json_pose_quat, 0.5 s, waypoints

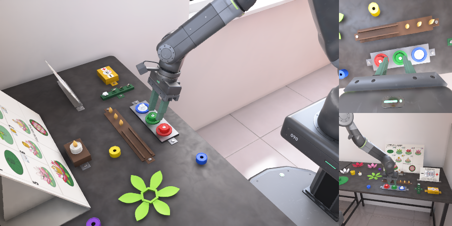R 502 -348 51, 33 -1 -95, -3 -100 0, 42. Camera 847 291 668, -40 -64 -65, -85 53 0
{"arm": {"position": [0.502, -0.348, 0.051], "rotation": [0.003, 0.986, -0.017, 0.166], "gripper": 0.042}}

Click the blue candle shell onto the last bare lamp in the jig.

{"arm": {"position": [0.459, -0.153, 0.059], "rotation": [-0.001, 0.986, 0.016, 0.166]}}
